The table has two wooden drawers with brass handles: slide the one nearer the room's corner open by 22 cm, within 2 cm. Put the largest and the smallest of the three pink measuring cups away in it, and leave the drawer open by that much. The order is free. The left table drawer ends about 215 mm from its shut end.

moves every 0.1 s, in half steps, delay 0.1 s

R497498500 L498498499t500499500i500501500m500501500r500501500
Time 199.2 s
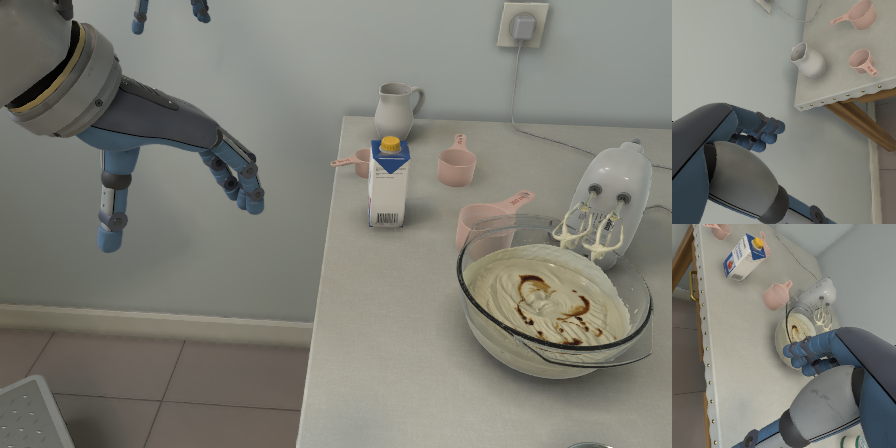C536 R473557334500600500579500561080t513490603i518589604m503590605r489590602e407455350 L444557453500600500421500439081t513510603i518411604m503411605r489410602e372457404

L507502495501504498500t500489501i500512501m500512500r500512500
L522510487504510495500t500488501i500514501r500512500
L537520479506516490500t500486500i500513500m500512500r500511500
L547528472509522487500t500488500i500511500m500512500r500512500
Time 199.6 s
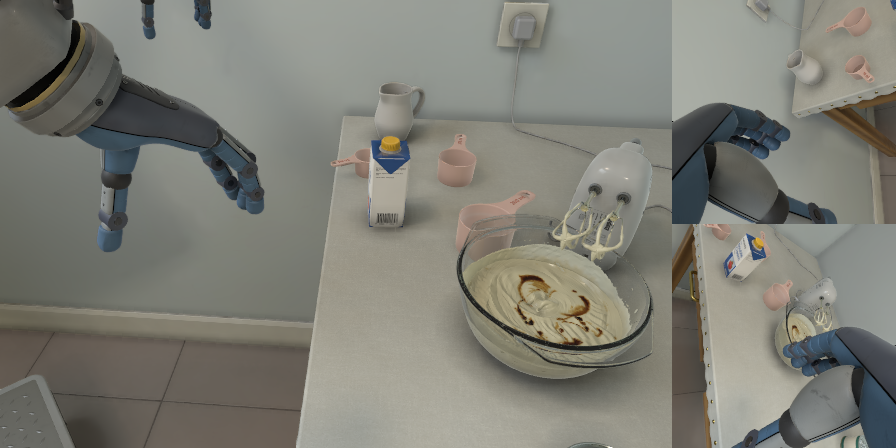C536 R473557334500600500579500561080t513490603i518589604m503590605r489590602e407455350 L448559451502600502418503443065t513500605i518424605m503421605r489421602e373457406

L556534469509526484500t500487500i500512500m500512500r500512500
L562544464509530484500t500487500i500512500m500512500r500512500
L562552461508532481500t500495500i500504500m500506500r500507500e560536553
L558562460505532478500t501488498i500506499m500503499r500506500e566546549
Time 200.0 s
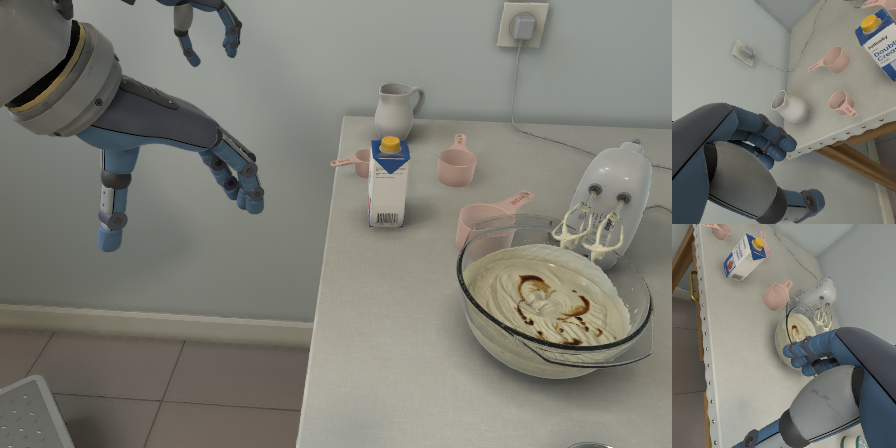C536 R473557334500600500579500561080t513490603i518589604m503590605r489590602e407455350 L461568445514599507409516461036t513485604i518438605m503436605r490435602e380461418

L552568463503532479500t500497500i500503500m500505500r500505500
L546578468504532480500t500497500i500503500
L537586469504532477500t500492498i500506499m500504499
L530596471502532476500t500500501i500501500m500501500
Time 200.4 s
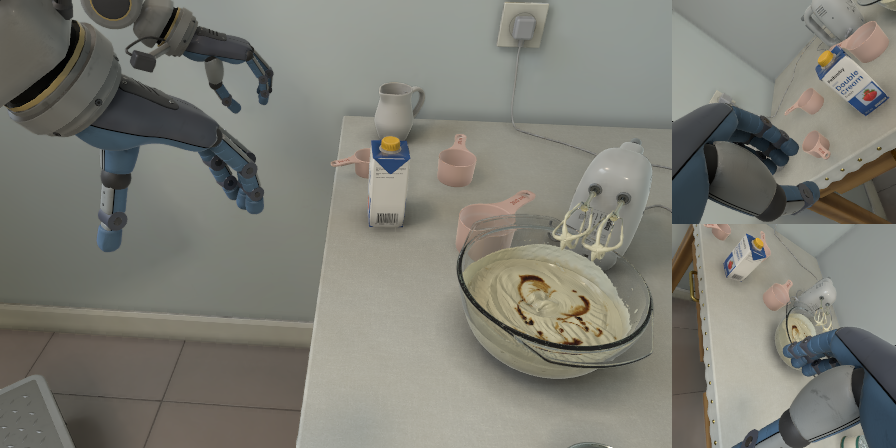C536 R473557334500600500579500561080t513490603i518589604m503590605r489590602e407455350 L471581439528596506406529481027t513480604i518441605m503440605r490440602e395472428

L525602474502530476500t500493499i500504499m500503499
L524604475499524473500t500504501i500498501m500500501
L524604475498518469500
L524602475499514465500
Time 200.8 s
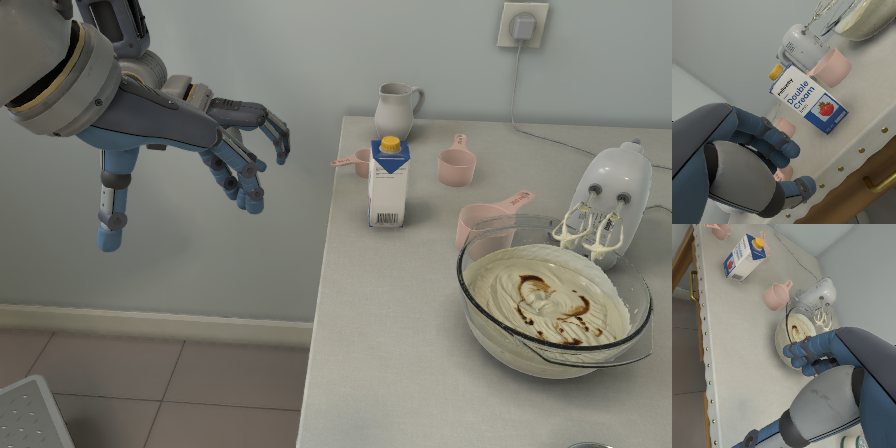C536 R473557334500600500579500561080t513490603i518589604m503590605r489590602e407455350 L478602433545589499411545501019t513475604i518444605m504443605r490441602e411495437

L523600473498510462500i500499500
L521596473498504462500
L519590474497502461500
L519582474496500462500
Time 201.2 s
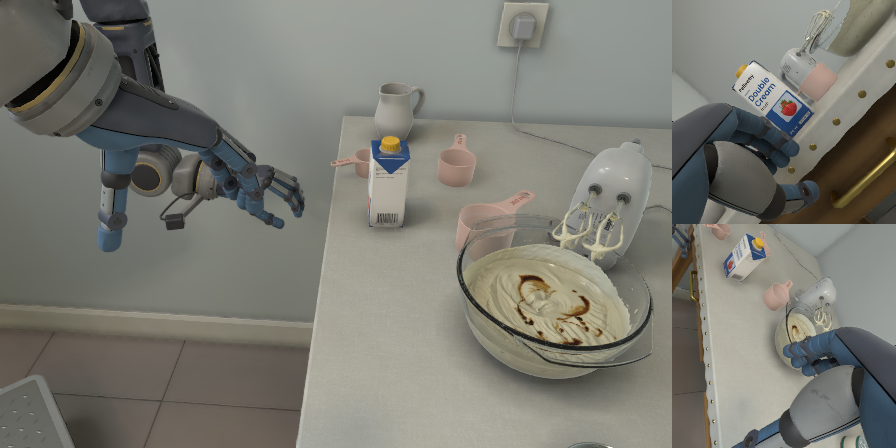C536 R473557334500600500579500561080t513490603i518589604m503590605r489590602e407455350 L484624427567574494426567506025t513479604i518442605m503442606r490441602e421527440

L515570479496498468500
L511552483498496475500
L506534490500498482500
L502516494
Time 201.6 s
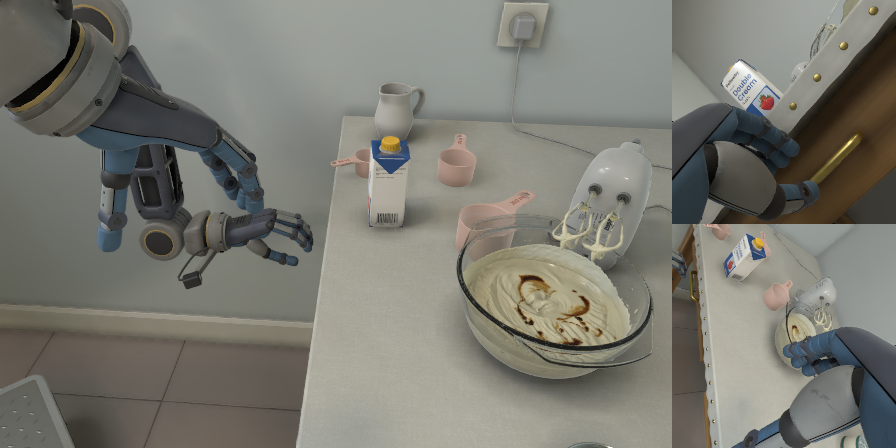C536 R473557334500600500579500561080t513490603i518589604m503590605r489590602e407455350 L489639422584555494446584504025t513479604i518442605m503442606r490441602e421555437

hold
hold
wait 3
L497496500
hold
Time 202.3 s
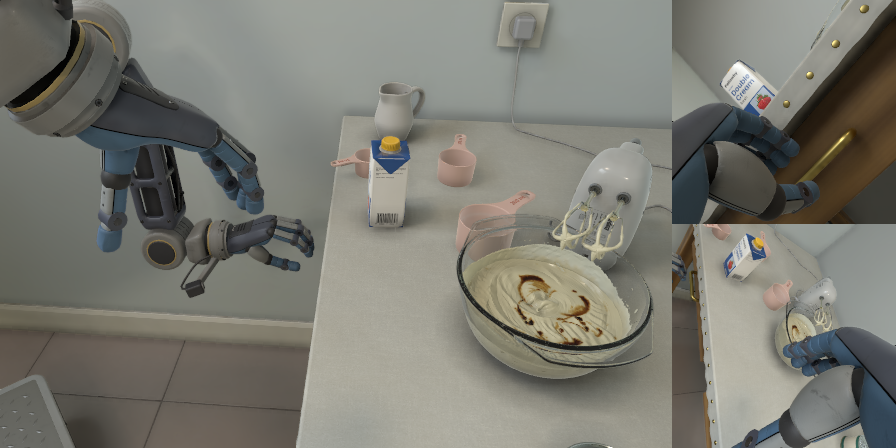C536 R473557334500600500579500561080t513490603i518589604m503590605r489590602e407455350 L489640422585553494447585504025t513479604i518442605m503442606r490441602e421559436

hold
hold
L515500497
L529502496
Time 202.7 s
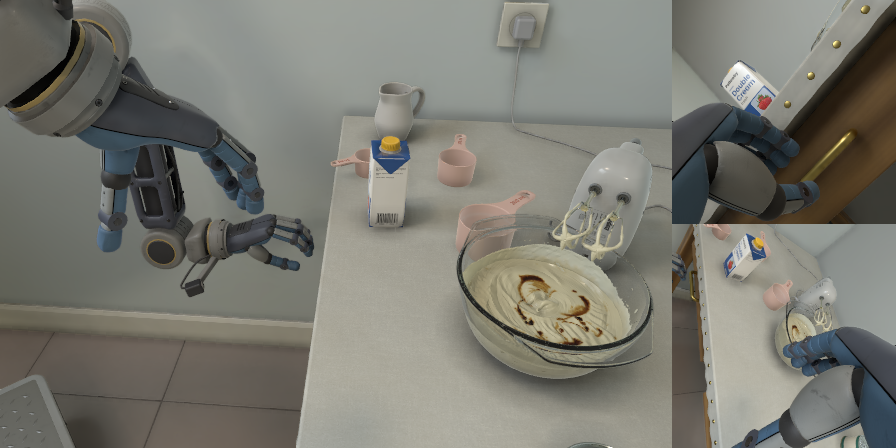C536 R473557334500600500579500561080t513490603i518589604m503590605r489590602e407455350 L489640422585553494447585504025t513479604i518442605m503442606r490441602e421559436

L538506496
L539508497t500499500i500501500m500501500r500503500
L537512497t500494499i500504499m500502499
L531514498t500499500i500501500m500501500r500502500
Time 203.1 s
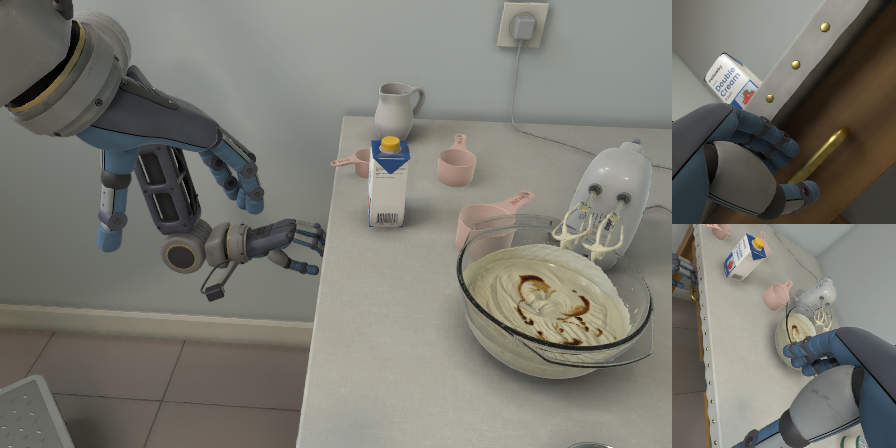C536 R473557334500600500579500561080t513490603i518589604m503590605r489590602e407455350 L498642421585553494447585504024t513479604i518442605m503442606r490442602e420562434

L518508497t500494499i500504499m500502499
Lt501486496i500508498m500504499r500505500
Lt502475490i499514495m500507497
L497498500t504472486i499517494m500509497r500505500
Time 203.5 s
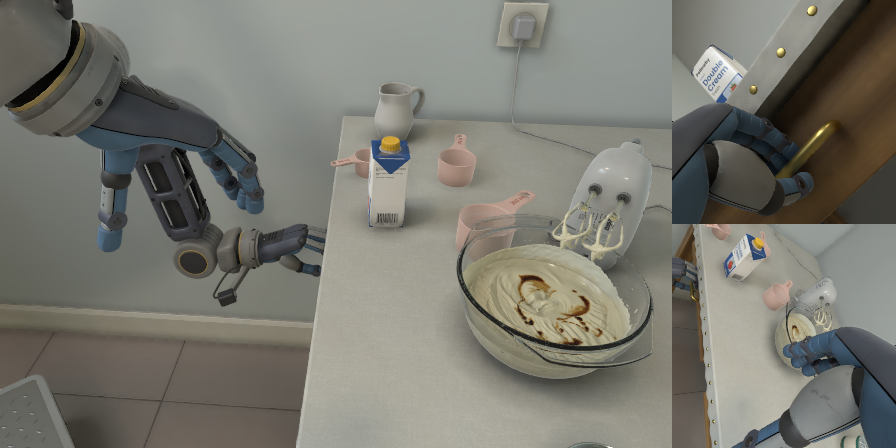C536 R473557334500600500579500561080t513490603i518589604m503590605r489590602e407455350 L501644421585553494447585504008t513469602i518449604m504447604r490446602e419566433

Lr500503500
L492494501t503477488i500514494m500506498r500503500
L477492502500498500500i500514494m500506498r500504500
L458490503500500503500t503477488i500515494m500506498
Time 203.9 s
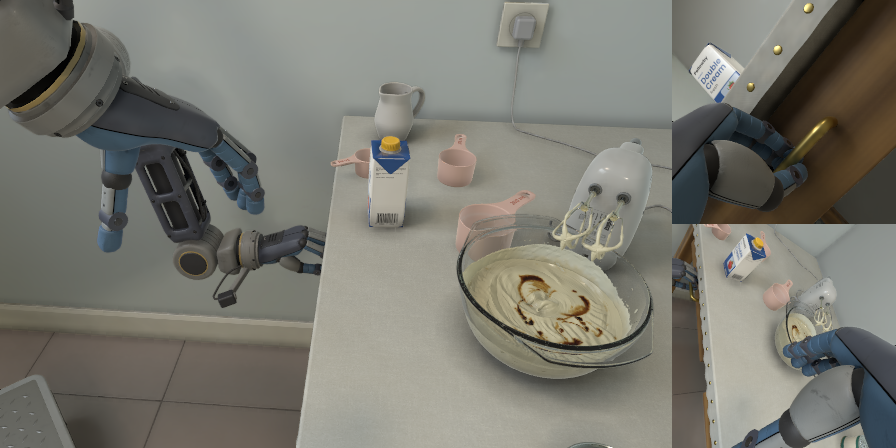C536 R473557334500600500579500561080t513490603i518589604m503590605r489590602e407455350 L501645421584553494447585504000t514464601i517453603m503452603r490450602e419567433

L441490505499500504500t503476487i499516493m501508498r501506498
L428490504499500504500i496516492m501508497r501506497
L424488506502500504500t504476486i496513494m500504499r500505498
L420488508500500506500t505475486m500504499r500502499
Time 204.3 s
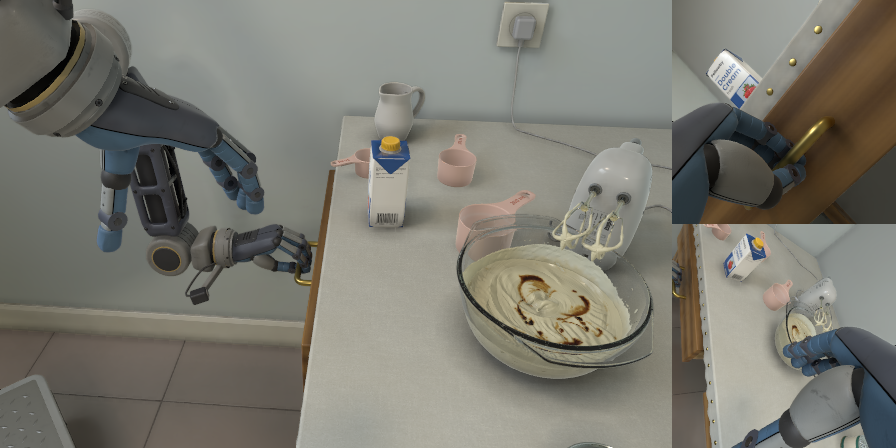C536 R473557334500600500579500561080t513490603i518589604m503590605r489590602e407455350 L489645421582557494444582503000t513463601i518457602m504457602r490455601e420562435

L417488508500500506500t505474485r500501500
L417490508500500506500i500513493m500504498
L417490508502500507500t505472484i500514493m500504498e502482507
L418490507501500508500
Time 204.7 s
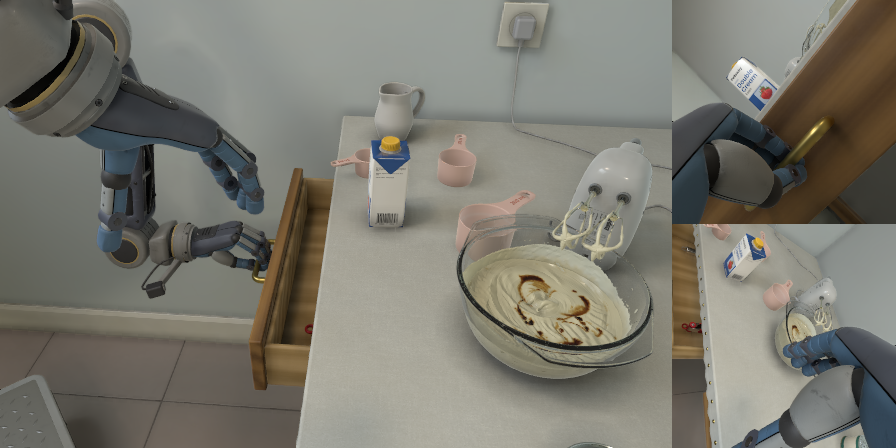C536 R473557334500600500579500561080t513490603i518589604m503590605r489590602e407455350 L474645423580560495440580504000t513463602i516458603m503458602r490455601e420558439

L417490505499500507500r500502499
L420490505500500506500t505472483
L425490505500500506500
L439490503500500506500
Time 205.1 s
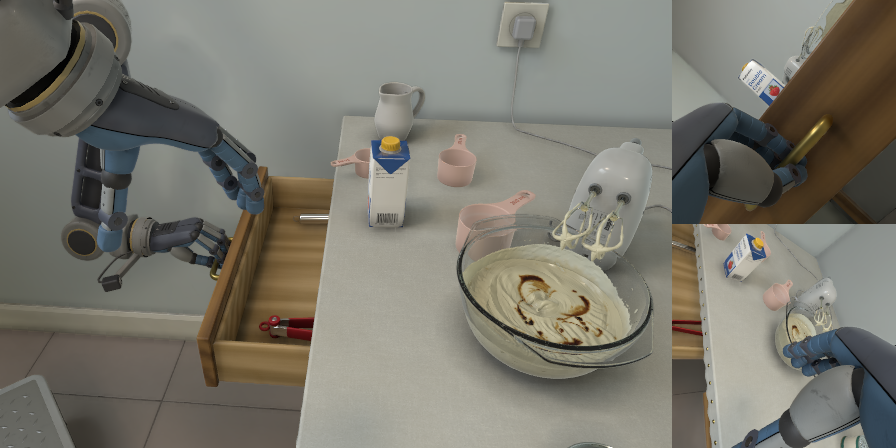C536 R473557334500600500579500561080t513490603i518589604m503590605r489590602e407455350 L455645424576565495435576504000t513463602i518458603m503459602r490456601e420557441

L453490502
L469490502500500503500
L483490501
L493490499
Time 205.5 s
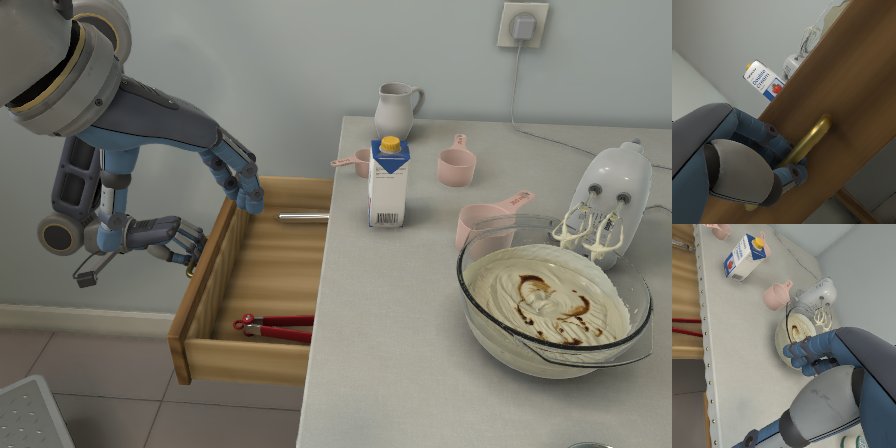C536 R473557334500600500579500561080t513490603i518589604m503590605r489590602e407455350 L448645425574567495433575504000t513463602i518458603m503459602r490456601e419557442

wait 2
L498498499
hold
L497496500
Lt505473484i498515492m501504498r500502499
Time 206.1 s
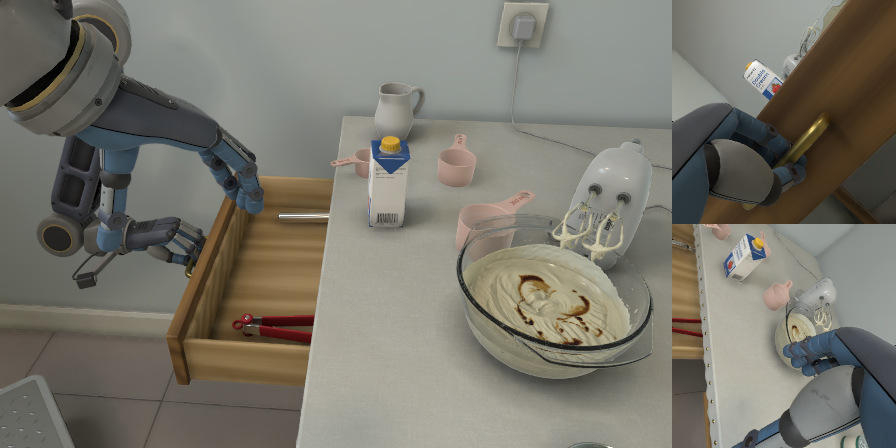C536 R473557334500600500579500561080t513490603i518589604m503590605r489590602e407455350 L447645425574567495433574504000t512462602i518458603m503459602r490456601e419558442

L498498499
hold
Li498516492
Lt505475485
Lt505476484i499516491
Lt502488493i500507496m499502499r500501500
Lt499502499i501498500m499499500r500499500
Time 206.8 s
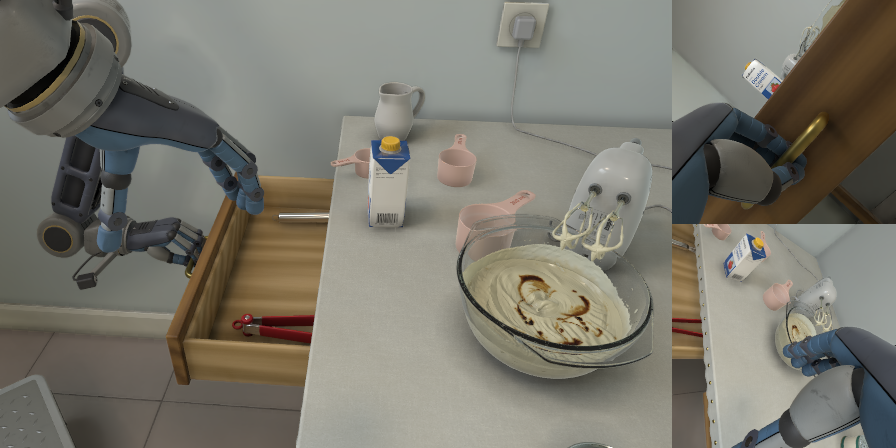C536 R473557334500600500579500561080t513490603i518589604m503590605r489590602e407455350 L447646424574567495433574504000t511461602i517457604m504459602r489457601e419558442

Lt499504499i502495501m499496501r500497500
Lt499505500i501494502m500494501r500496500
Lt499508501i500493501m500491501r500492501
Lt500510502i499494501m500492502r500493501
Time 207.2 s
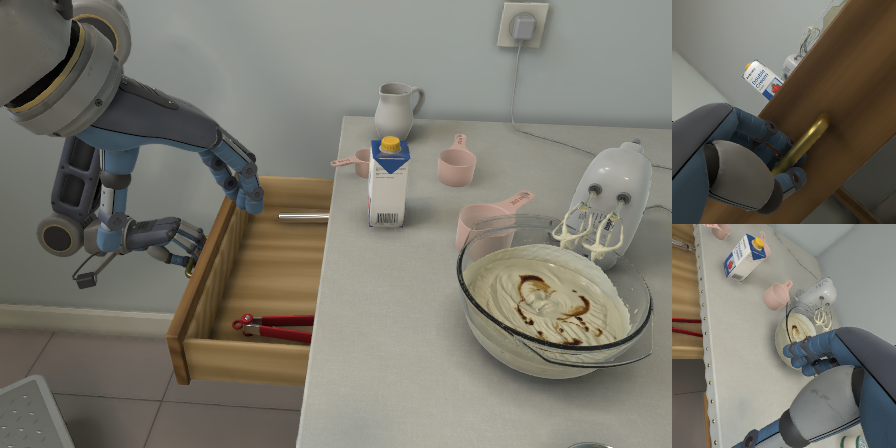C536 R473557334500600500579500561080t513490603i518589604m503590605r489590602e407455350 L447645424574567495433574504000t511466601i519453605m503455603r489454601e419558442

Lt501508502i499495500m500494501r500494501
Lm500496502
Rt500511501i500488501m500488500r500488500 L492490501t501506501i499494500m500494501r500494500
L480474502
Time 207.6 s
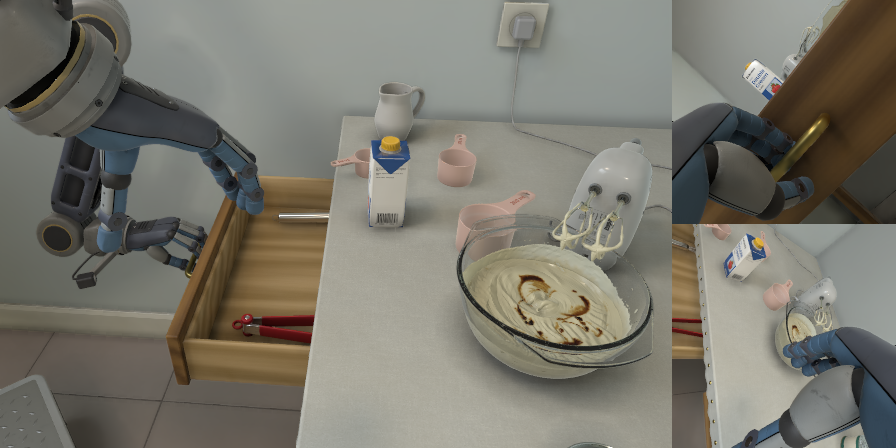C536 R473557334500600500579500561080t513490603i518588604m503589605r489589602e407455350 L447645425574567495433574504016t511475603i519446605m503446605r489446602e419558442

R505502507t500514501i500488500m500488500r500489500 L475456502e500468518
R518508518498500499500t500511500i500489500m500488500r500489500 L475442502t501501501i500499500m501499500e492458543
R537518534t500511500i500488500m500488500r500488500 L486426501e486440559
R551526548497500497500t500511500i500488500m500488500r500488500 L500408500499500502500e476418574
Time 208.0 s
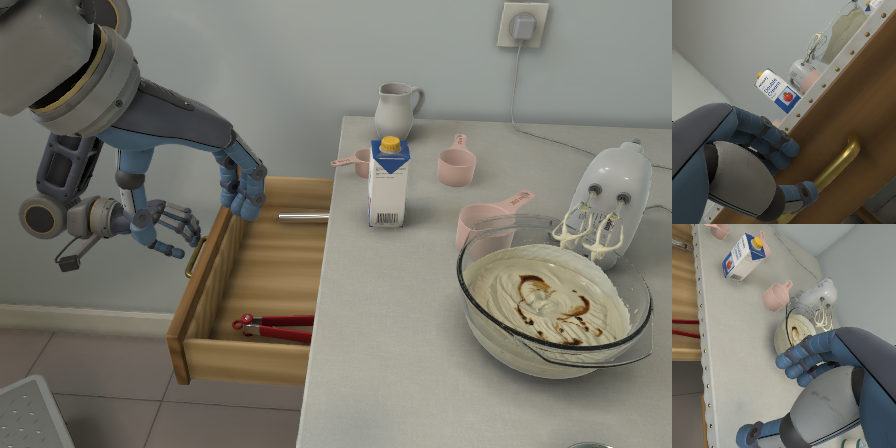C536 R476558336500600499579500561052t513506605i518571606m503572605r490573602e408455350 L442636425574567495433574504025t512479604i518442605m503442606r489442602e419552447

R563532559495500496500t500511500i500490500m500489500r500489500 L528406498500502506500t500512500i500488500m500488500r500488500e478396557
R568534566495500496500t500509500i500495500m500495500r500495500 L562422495501502514500t500523500i500477500m500477500r500478501e486382520
R571536568497500497500t500503500i500497500m500496500r500495500 L589444491503502521500t500521500
R571536568497500495500m500499500 L601464492502500525500m500488499r500488500
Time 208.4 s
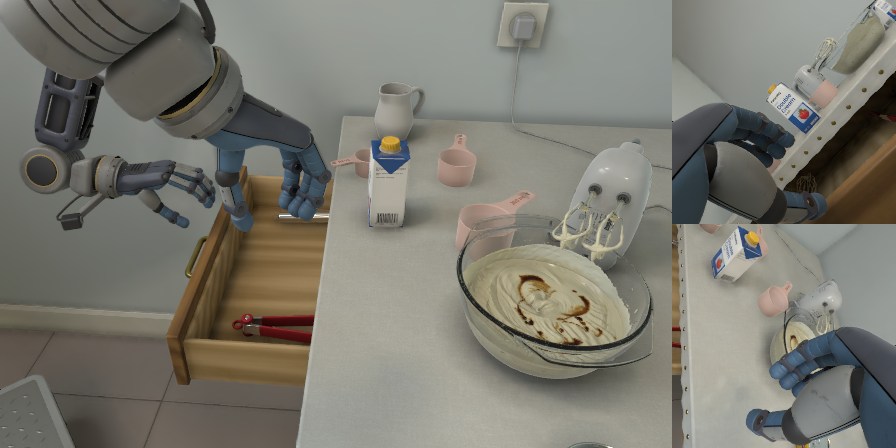C536 R488565347502600497579500561030t513517605i518560606m503561605r490561602e418459352 L449620424570571495429571505046t512489605i518431606m503431606r489431603e415531457

R571536568497500495500t500505499i500495499m500497499r500498500 L606472496502500525500
R571536568495500496500t500501500i500499500m500499500 L607472504504502527500
R572536567495500496500t500501500 L604468517508506528500m500499500
R572536567495500496500 L599464529512510529500
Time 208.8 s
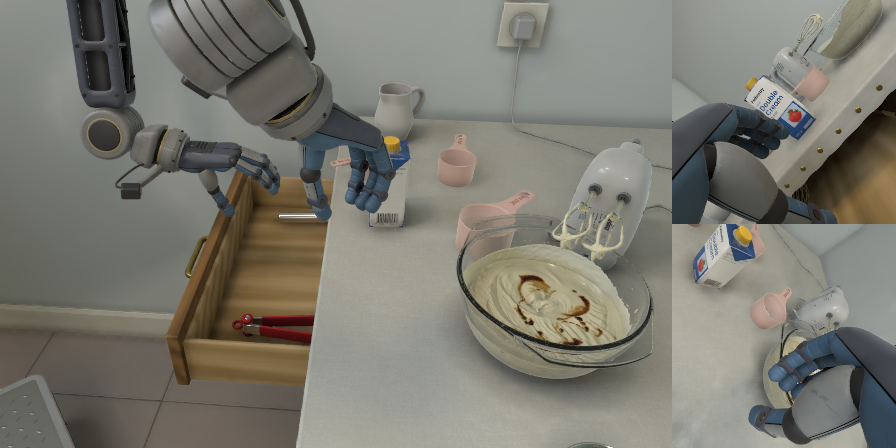C536 R506574364504600494579500561025t513520605i518557605m503559605r490559602e430466357 L474613425554584497416554508071t512502605i518419605m503419605r489419603e414512450

R571536568495500496500 L591460541518512528500
R571536568 L582458552520514525500
R571536568498500496500 L575462556522518524500
R572536567497500495500 L570470560525520524500
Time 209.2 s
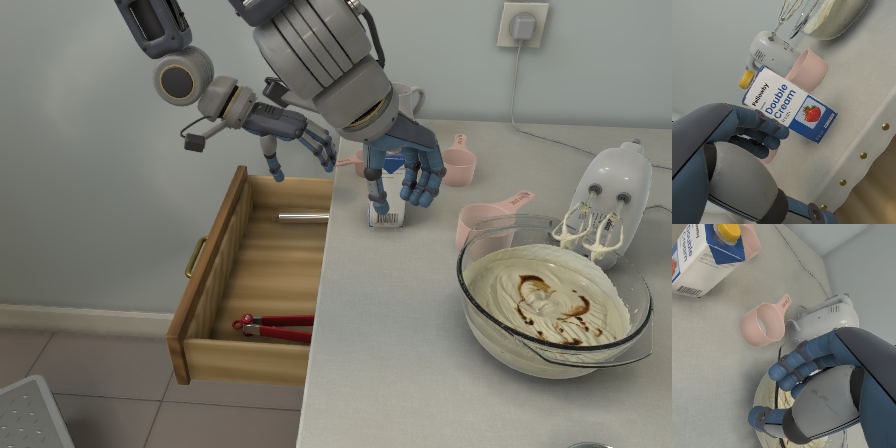C536 R521582378506599491579500561026t513520605i518558605m503559605r490559602e441476365 L493605434536593504409535522071t512502605i518419605m503419605r489419603e411501446

R571538565495500496500 L567478560526520522500
R569542564495500496500 L564486557526520519500
R566544564495500496500 L563496559525520516500
R563544559497500495500 L560502556525520514500
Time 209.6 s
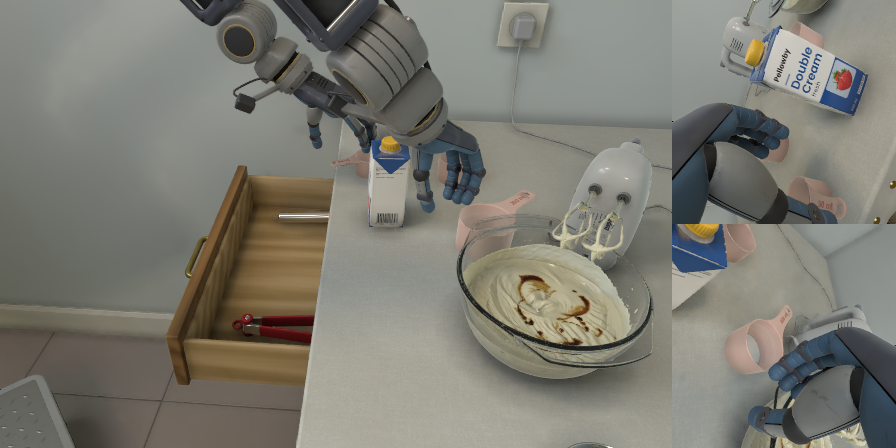C536 R536592393508599488579500561026t513520605i518558605m503559605r490559602e451490377 L507601447523596517410515540071t512502605i518419605m503419605r489419603e410507454

R552540553498500496500 L549506550522516511500
R540532537 L537508537516512509500
R525518524498500499500 L523506522512508505500
R509506511
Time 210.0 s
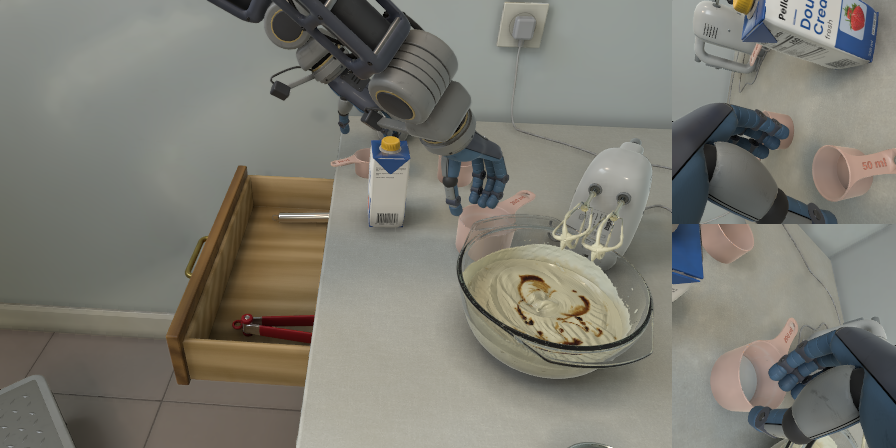C536 R547600402510599487579500561026t513520605i518558605m503559605r490559602e456506388 L517603457518594528414501551071t512502605i518419605m503419605r489419603e412526461

hold
L498498499
L498498499
hold
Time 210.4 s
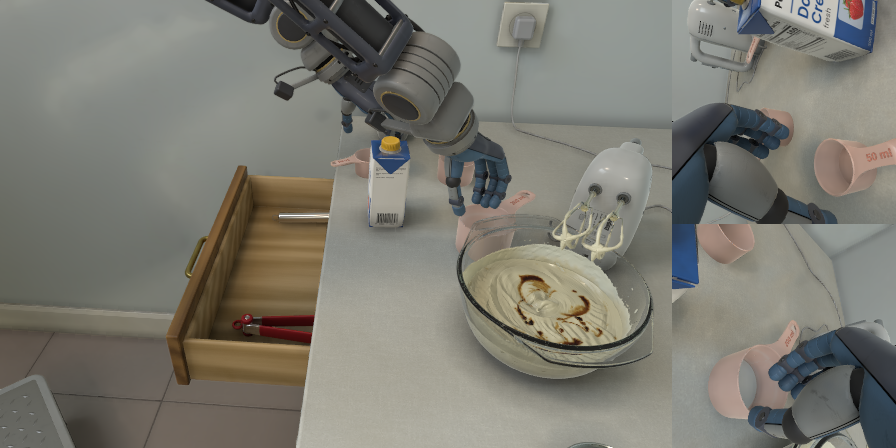C536 R548600403510599486579500561026t513520605i518558605m503559605r490559602e457508390 L518603458518594529415500552071t512502605i518419605m503419605r489419603e413529460

hold
hold
R497496497e501496490
R497494497e502496491 L497496497
Re500498497
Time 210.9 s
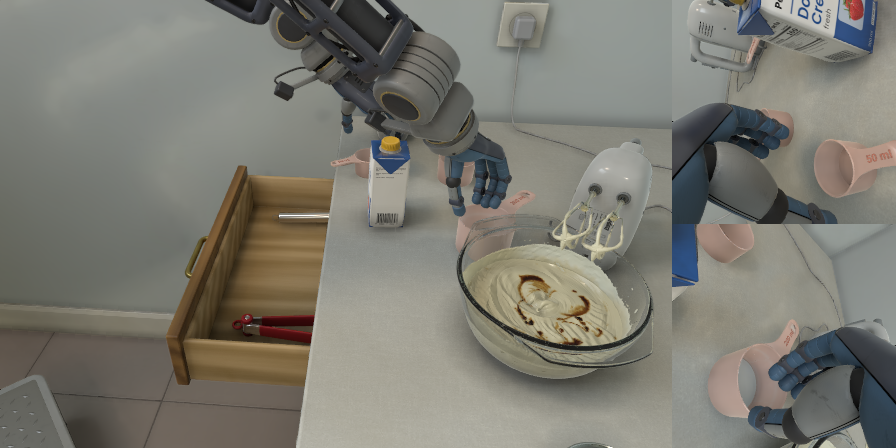C536 R548600403510599486579500561026t513520605i518558605m503559605r490559602e457508389 L518604458518594529415500552071t512502605i518419605m503419605r489419603e413528460

R497498500
hold
R497500497 L497500500t500501500i500499500r500499500
R497514497 L497514500
R497532497 L497532497
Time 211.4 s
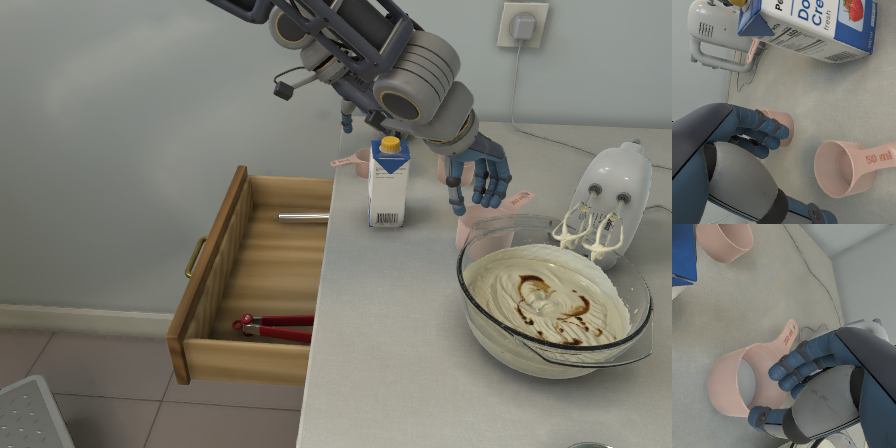C536 R548600403510599486579500561026t513520605i518558605m503559605r490559602e457508388 L518603458518594529415500552071t512503605i518419605m503419605r489419603e413528460

R495544496 L498544496
R495548496t500501500i500499500m500499500r500498500 L497548497t500498500i500501500r500502500
R495544496t500506499i500496499m500498499 L496544499t500495501i500503501m500501500
R494536498t500501500i500499500m500499500 L496536499t500498500i500502500m500502500
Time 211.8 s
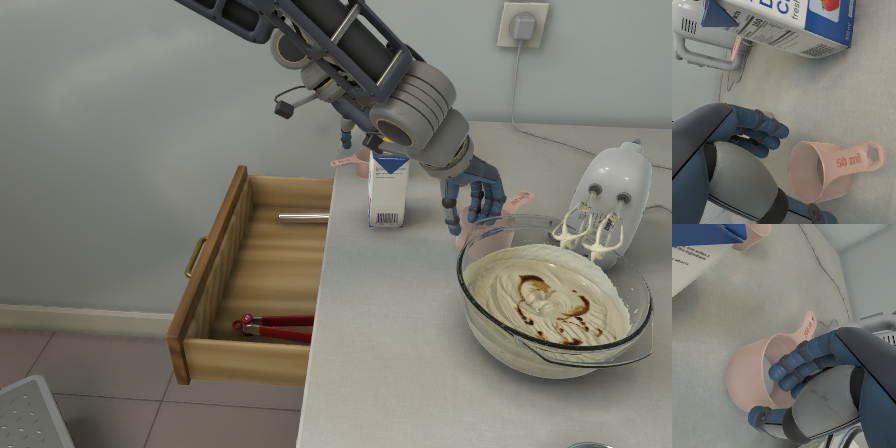C536 R547609402510599486579500561025t513520605i518558605m503559605r490559602e459513386 L517612457518594529415500552072t512503605i518418605m503419605r489418603e414534459

R497518497t500505499i500497500m500498500 L497520497t500496500i500503500
R498506499t500499500i500501500m500501500 L498506499t500491501i499505501m500503500
Rm500499500 Lt500499500i500501500m500501500
R497498500t500503500i500495500m500495500r500494500 Lt500499499i500503499m500505500r500504500
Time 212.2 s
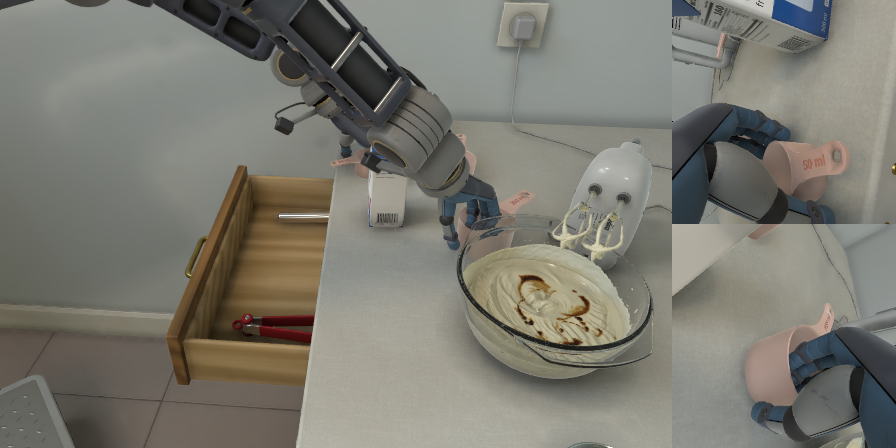C536 R547614402510599486579500561019t513524604i518555605m503557605r490557602e461516385 L517617457518594529415500552063t513497605i518422606m503421605r489420603e414538459

Ri500496500m500495500 Li500501499m500505500
Ri500495500m500495500r500494500 Lt500499499i500503500m500505500r500504500
Rt500503500i500495500m500495500r500494500 Lt500496500i500506500m500505500r500504500
Rt500503500m500495500r500494500 Lt500495500i500505500m500505500r500504500
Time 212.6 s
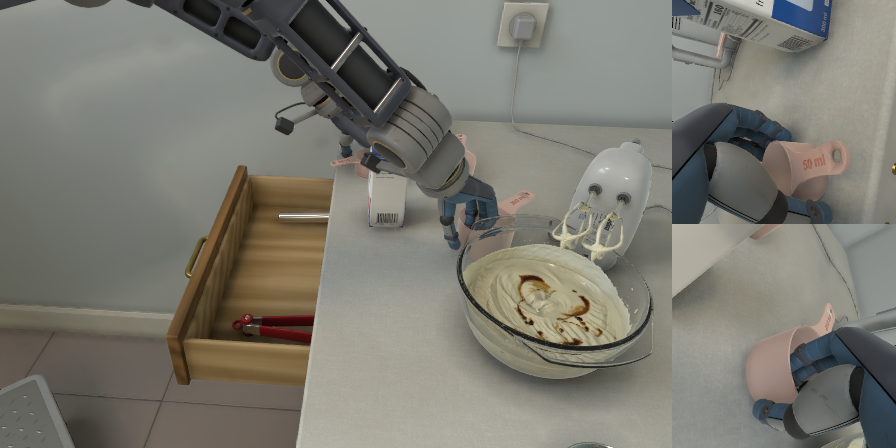C536 R547614402510599486579500561013t513526604i518552605m503552605r490551602e461516385 L517618457518594529415500552058t513496604i518425605m504426605r489424603e414538459

Ri500495500m500495500r500494500 Lt500495500i500505500m500505500r500504500
Rt500503500i500495500m500495500r500494499 Lt500495500i500505500m500505500r500504500
Rt500503500i500495500m500495500 Lt500495500i500505500m500505500r500505500
Rt500501500m500497500r500497500 Lt500495500i500505500m500505500r500505500
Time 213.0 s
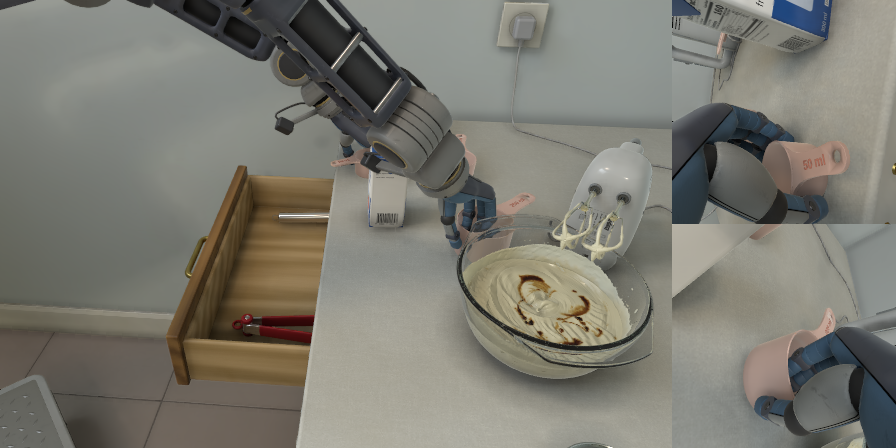C536 R547614402510599486579500561005t513529604i518547606m503547605r489545603e461516385 L517618457518594529415500552048t513491604i518431605m504431605r489428603e414538459

Rt500504498i500497498m500500499r500499500 Lt500499500i500501500m500501500r500508500
Rt501510496i499495497m500499498r500498499 Lt500494500i500503500r500507500
Rt501514495i499493497m500498498r500497499 Lt501487499i500505499m500502499
R497496500 L497496500t501485498i500507499m500504499
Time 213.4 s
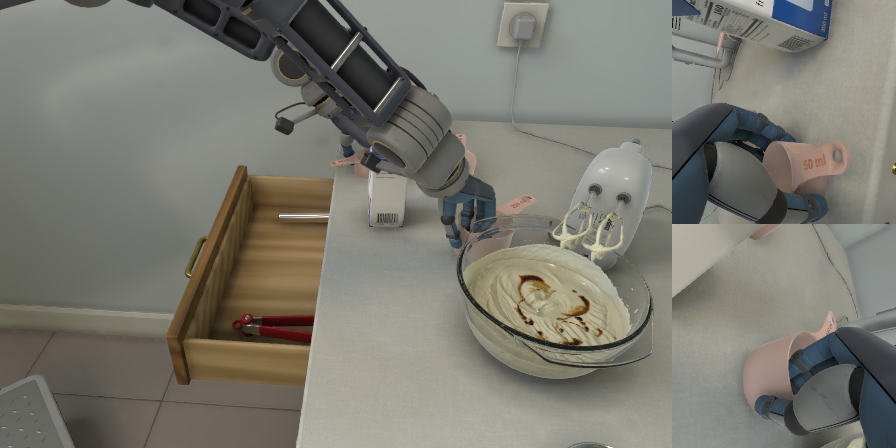C536 R547614402510599486579500561001t513530604i518544605m503544604r489543602e461516385 L517617457518594529415500552044t513490605i518434605m504434606r489437603e414538459

R496486502i500492497r501497499 L496484499i500508499
R495472506i500491496m500499500 L496470499t501486498i499510499m500507499r500502500
R494460510r501497499 L493458496
R492454512i499492497 L487456494t500486498
